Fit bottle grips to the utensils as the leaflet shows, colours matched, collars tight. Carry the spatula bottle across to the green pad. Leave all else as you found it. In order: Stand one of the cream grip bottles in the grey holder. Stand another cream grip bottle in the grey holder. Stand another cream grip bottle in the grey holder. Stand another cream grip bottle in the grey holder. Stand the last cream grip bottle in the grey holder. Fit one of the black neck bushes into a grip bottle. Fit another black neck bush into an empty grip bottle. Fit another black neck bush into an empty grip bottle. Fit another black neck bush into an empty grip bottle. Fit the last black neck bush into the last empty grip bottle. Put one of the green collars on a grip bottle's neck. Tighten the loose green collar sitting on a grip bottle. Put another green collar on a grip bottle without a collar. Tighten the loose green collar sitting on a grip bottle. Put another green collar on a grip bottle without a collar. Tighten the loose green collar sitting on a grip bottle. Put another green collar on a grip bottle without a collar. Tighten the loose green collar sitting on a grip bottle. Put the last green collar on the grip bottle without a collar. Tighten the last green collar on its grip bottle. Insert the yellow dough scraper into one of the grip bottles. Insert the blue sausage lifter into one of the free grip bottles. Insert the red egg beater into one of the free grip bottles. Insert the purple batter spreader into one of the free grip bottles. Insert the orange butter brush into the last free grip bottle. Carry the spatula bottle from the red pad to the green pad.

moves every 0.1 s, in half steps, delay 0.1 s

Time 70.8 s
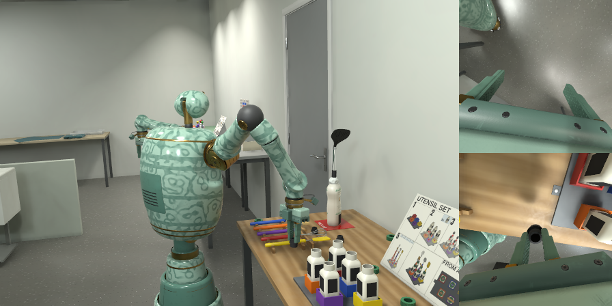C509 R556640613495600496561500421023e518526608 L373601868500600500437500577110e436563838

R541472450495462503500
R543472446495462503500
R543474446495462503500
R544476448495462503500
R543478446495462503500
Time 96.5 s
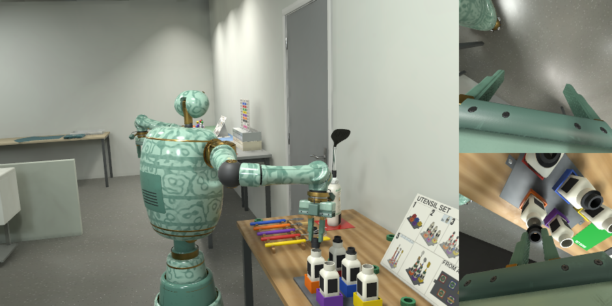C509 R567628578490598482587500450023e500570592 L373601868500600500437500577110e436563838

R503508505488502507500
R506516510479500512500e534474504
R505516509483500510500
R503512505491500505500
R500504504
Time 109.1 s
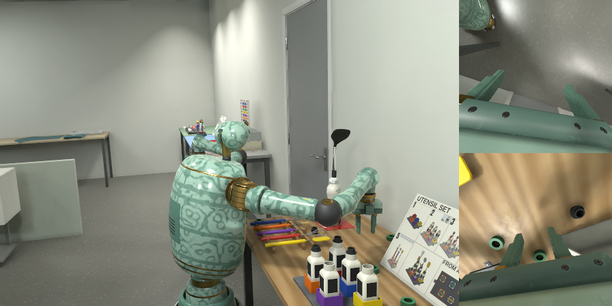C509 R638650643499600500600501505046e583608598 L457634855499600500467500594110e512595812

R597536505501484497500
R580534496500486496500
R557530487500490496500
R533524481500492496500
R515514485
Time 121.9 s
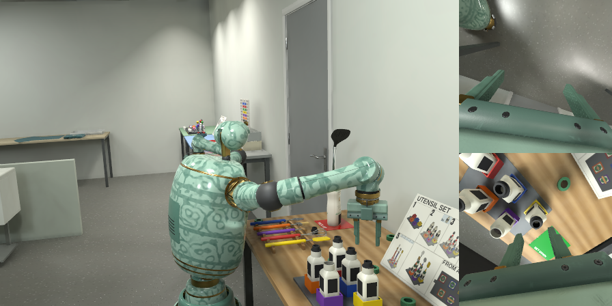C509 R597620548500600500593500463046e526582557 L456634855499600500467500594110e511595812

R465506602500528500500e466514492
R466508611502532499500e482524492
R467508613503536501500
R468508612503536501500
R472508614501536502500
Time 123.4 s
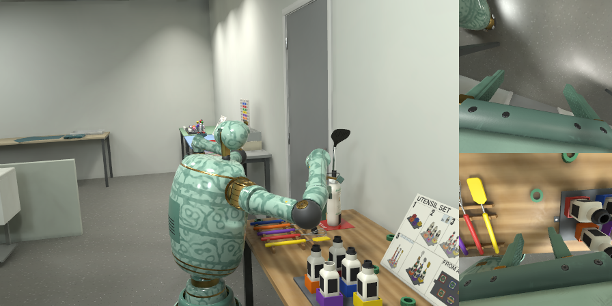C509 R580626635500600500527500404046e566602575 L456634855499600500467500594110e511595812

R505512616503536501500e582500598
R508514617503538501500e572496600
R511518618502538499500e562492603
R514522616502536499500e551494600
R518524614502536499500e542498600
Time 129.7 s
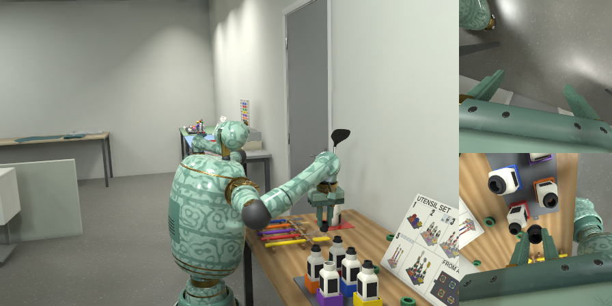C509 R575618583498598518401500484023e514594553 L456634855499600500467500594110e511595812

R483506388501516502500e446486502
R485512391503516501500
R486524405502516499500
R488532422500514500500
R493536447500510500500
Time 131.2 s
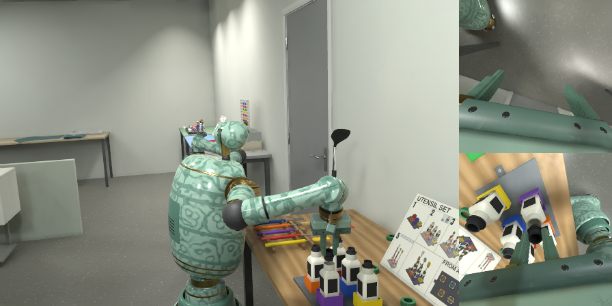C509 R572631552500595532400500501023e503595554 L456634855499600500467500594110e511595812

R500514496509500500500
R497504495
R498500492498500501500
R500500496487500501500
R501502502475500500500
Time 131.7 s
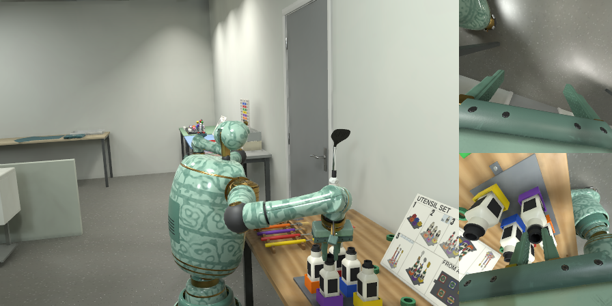C509 R572632551500596528400500501023e504596554 L456634855499600500467500594110e511595812

R499506507468500500500
R498510508465500499500
R499514507468500500500
R500514504473500501500
R499508503
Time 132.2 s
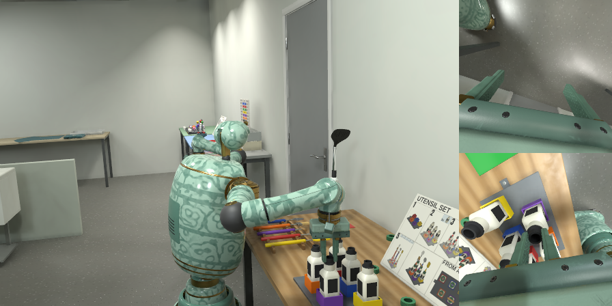C509 R572635553500600501400500501023e501595554 L456634855499600500467500594110e511595812

R498502501496500500500e500508500
hold
hold
R500500500500500500523
hold
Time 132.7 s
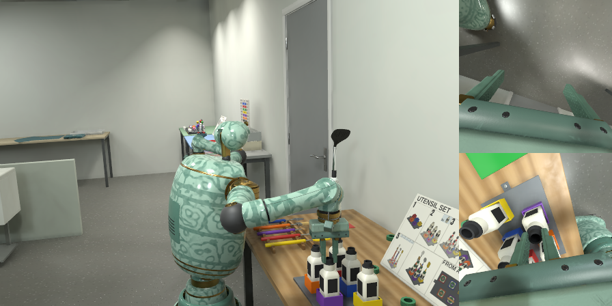C509 R572635553500600500400500501046e501596554 L456634855499600500467500594110e511595812

hold
hold
R499496498
R502480492
R506466483500498500516
R518474458500492500500
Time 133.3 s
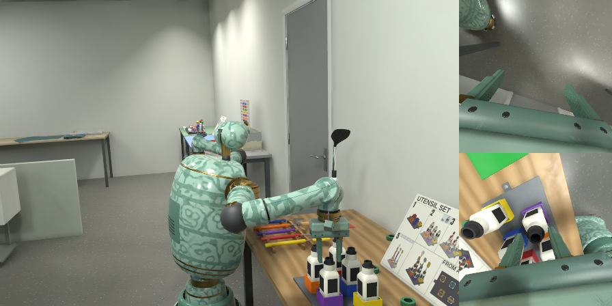C509 R572632552500600500400500501046e502594554 L456634855499600500467500594110e511595812

R529490433500484500500
R542508415500476500500
R552520404498468501500e565498498
R560532407497464499500
R567538415497462499500
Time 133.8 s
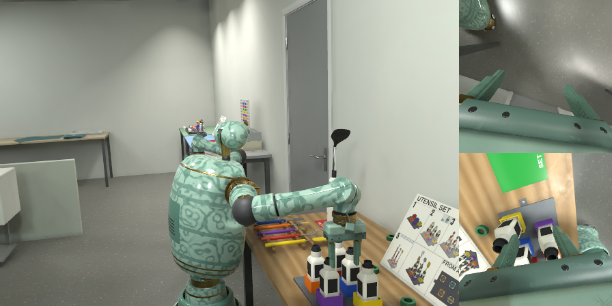C509 R582633533499600501402500481062e517591554 L456634855499600500467500594110e511595812

R576544430497464499500
R584550449497464499500
R589558478496464497500
R589558503496464497500
R590554530497464499500
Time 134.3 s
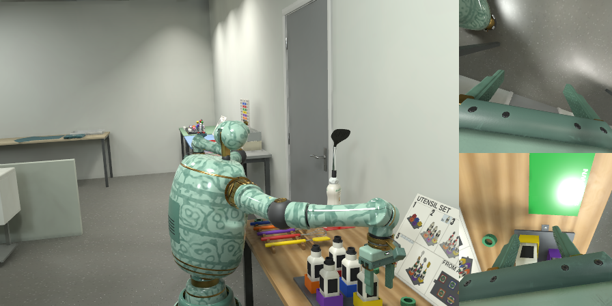C509 R603646520500600501413500450062e545599560 L456634855499600500467500594110e511595812

R587550552497464499500
R579546568497462499500
R571540577497462499500
R567536586499464498500
R559532586499466498500
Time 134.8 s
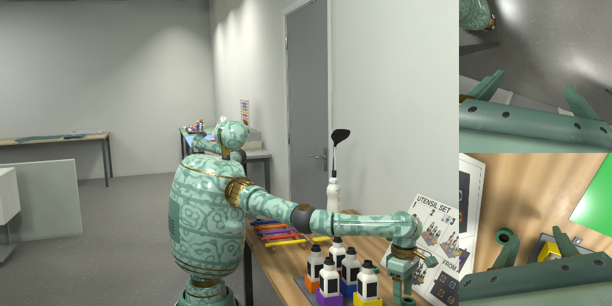C509 R623659536499600500434500425062e560606569 L456634855499600500467500594110e511595812

R543524570499472498500
R528516551502480499500
R514508524502490499500
R505502509
hold
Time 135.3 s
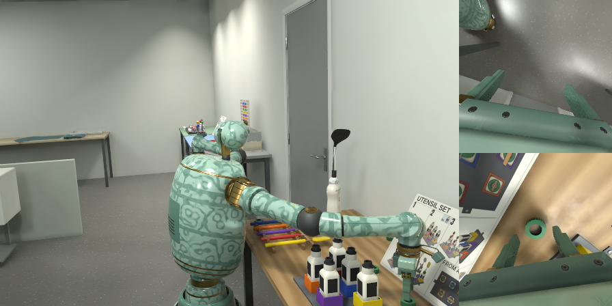C509 R632664550500600500450500414062e563609572 L456634855499600500467500594110e511595812

hold
R497512499
R498526497
R498534497
R498532497
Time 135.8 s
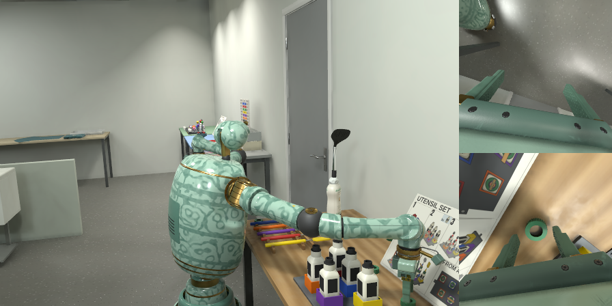C509 R632667550500600500449500414062e563611573 L456634855499600500467500594110e511595812

R499522498
R500512500500500500460
R500504500500500500460
R500498500500500500460
R499496498500500500490
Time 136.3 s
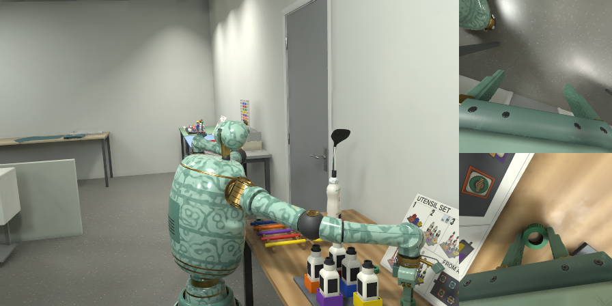C509 R632671549500600500449500414042e564612573 L456634855499600500467500594110e511595812

R498498501500500500490
R498498501500500500490
hold
hold
hold
R497476502
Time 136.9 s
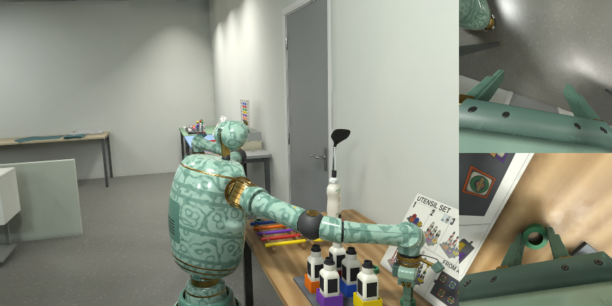C509 R632671549500600500449500414042e563612573 L456634855499600500467500594110e511595812

R492450507500498500500
R478430522501490502500
R461424538502480503500
R449420544503470505500
R443422541505464509500
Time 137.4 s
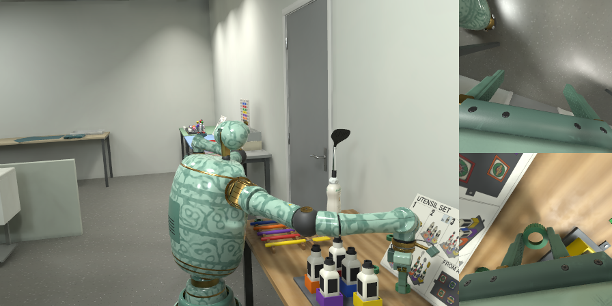C509 R626656555499600500458499409042e554604565 L456634855499600500467500594110e511595812

R439420534503462510500
R438420523503462510500
R435416507503460510500
R439422493503462510500
R456444488502472508500
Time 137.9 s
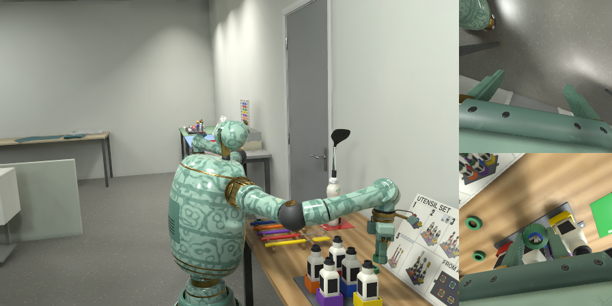C509 R610635560492600500492499400042e544598560 L456634855499600500467500594110e511595812

R475470489500484504500
R484482488500490504500
R485484485499490503500
R484486484501492502500
R485484485501492502500e489484497 Le501500502
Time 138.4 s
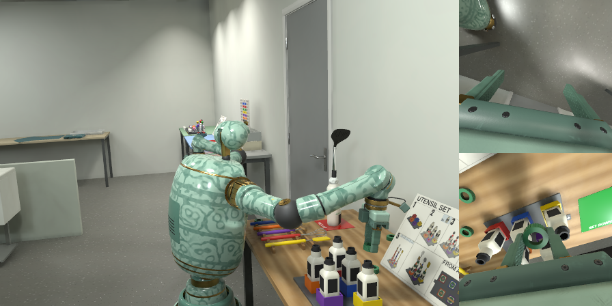C509 R604627557489599499506500400042e542597559 L456634855499600500467500594110e511595812

R486482487499492503500e490480499
R486480487499488503500e490476499
R478478473499484503500e482470496
R470478455499480503500e475460496
R472490449500478504500e476466498
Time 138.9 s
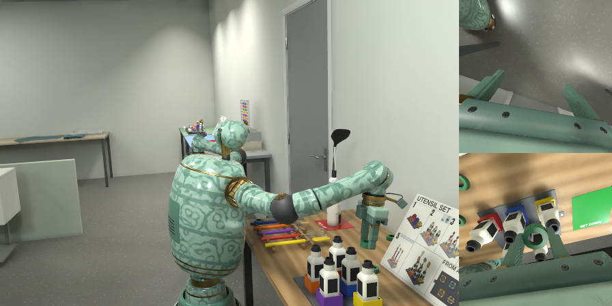C509 R600623552486599497516500401042e538590558 L456634855499600500467500594110e511595812

R478508457499480503500e477480497
R486526471497482504500e486492496
R492532482497484504500e487498498
R497524490499490503500e493500499
R499510498500496500500
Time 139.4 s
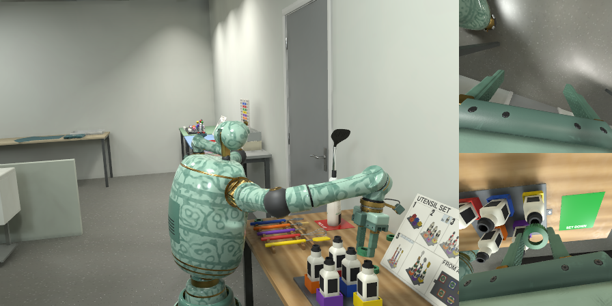C509 R596627543483598494533500406042e535587558 L456634855499600500467500594110e511595812

hold
hold
R509508504503500501500
R519518505505500502500e522506506
R518526504e516510505
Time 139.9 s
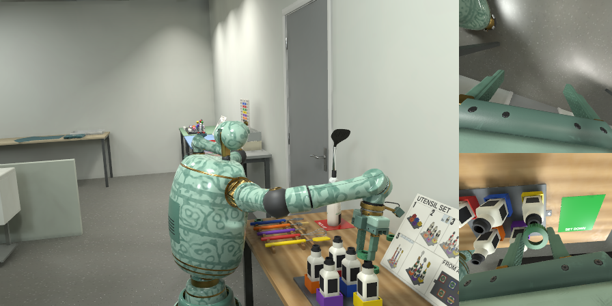C509 R597629544483598496534501406042e537588558 L456634855499600500467500594110e511595812

R509524504
R504516503502500499500
R500510500
R496506497501500497500
R492502498500500496500
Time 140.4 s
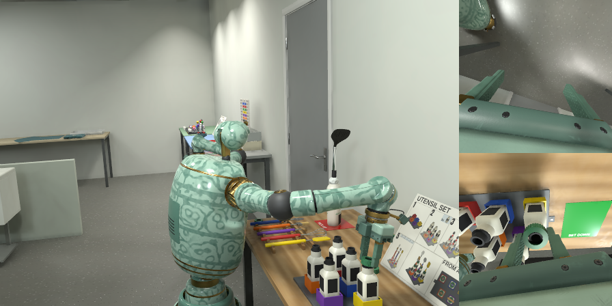C509 R599634544483598497533503406042e537589558 L456634855499600500467500594110e511595812

R492500498502500487500
R496502500504500482500
R497502499504500482500
R500502500504500482500
R500502500504500479500
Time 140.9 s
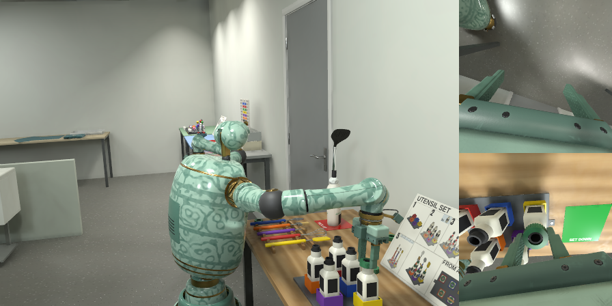C509 R598635544495600499534501406042e529588556 L456634855499600500467500594110e511595812

R500502500504500475500
R503502501504502482500
R505502502502502495500
R503502501499500510500
R498502501498500517500
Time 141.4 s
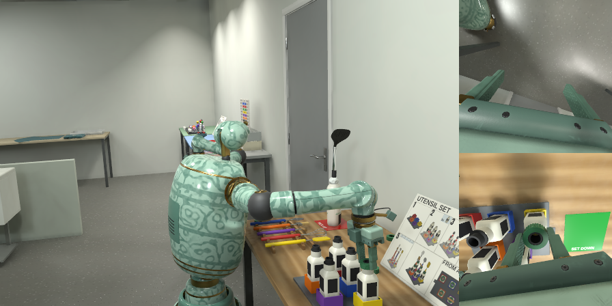C509 R599636544508600502533499406042e524588555 L456634855499600500467500594110e511595812

R497502499498500513500
hold
hold
hold
R500502500500514500500
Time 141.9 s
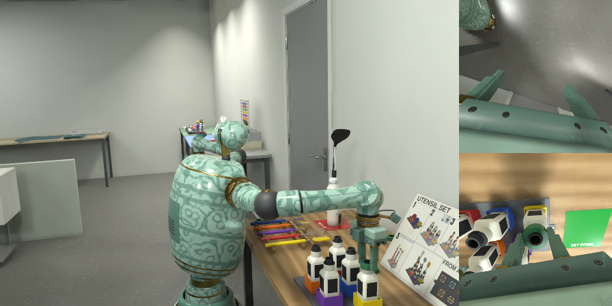C509 R599636544500600500533500406042e527588556 L456634855499600500467500594110e511595812

R500504500500536500500
R499504498500568500500e499512498
R499502498500598500500
R500502500501612502500
R500502500501614502500
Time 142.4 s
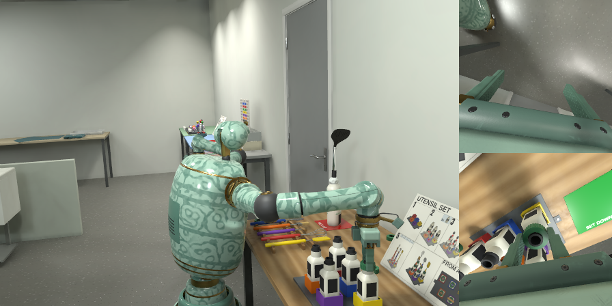C509 R598637544500600500468500405042e527590555 L456634855499600500467500594110e511595812

R500502500500614500500e503516498
R498502501500614500500
R500502500502616499500
R500502500503616501500
R501502502503614501500
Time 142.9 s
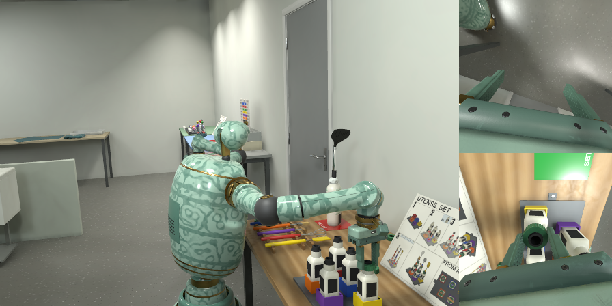C509 R598637544500600500402500480042e528593555 L456634855499600500467500594110e511595812

R500502500502614499500e502512499
R500502500502614499500
R500502500502614499500
R500502500501614502500
R500502500501614502500e504514500
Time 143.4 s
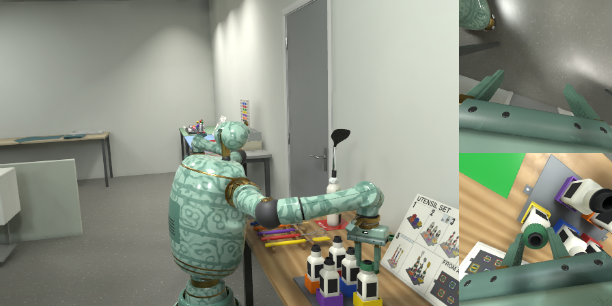C509 R598637544500600500433500574042e528595555 L456634855499600500467500594110e511595812

R501502502502616499500
R501504502502614499500
R500504500503614501500
R500504500503608501500
R500502500503576501500e504512500
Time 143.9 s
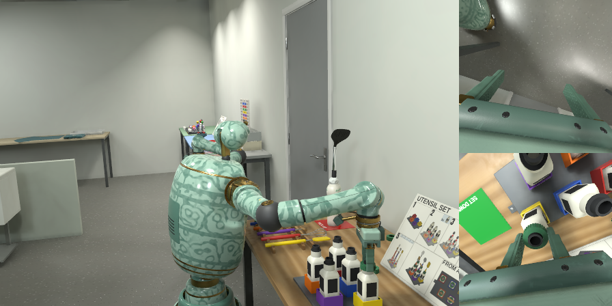C509 R598637544500600499536501593042e528597555 L456634855499600500467500594110e511595812

R498502501502542499511
R501502502502516499500
hold
R500500500
R497500499500492500500
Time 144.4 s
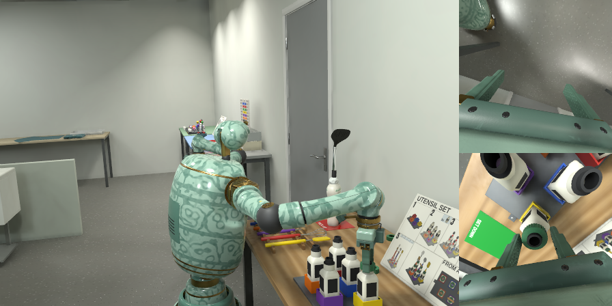C509 R599638544500600500546500589053e529598555 L456634855499600500467500594110e511595812

R497500499500454500500
R500498500500412500500
R500498500500390500500
R500498500500386500500
R499500498499384498500e496496500
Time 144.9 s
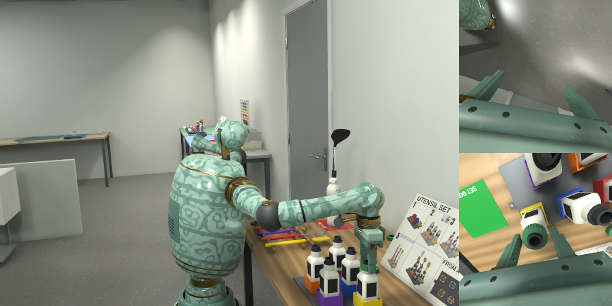C509 R599637544500600500475500597053e528596555 L456634855499600500467500594110e511595812

R499500498499386498500
R500500500500386500500
R500498500498386501500
R498498501499384498500e497494499
R498498501499386498500
